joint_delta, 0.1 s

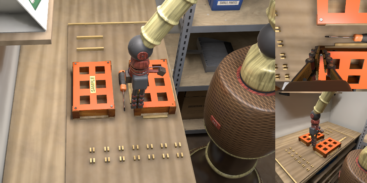R joints 19 8 38 102 1 32 1, 483 -155 86, 0 1 -100, -35 -94 0, 8. Torso joints 299. Base. Camera 978 623 1208, -35 -55 -75, -87 48 5

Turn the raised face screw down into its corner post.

R502498500501496498796498 B500500500
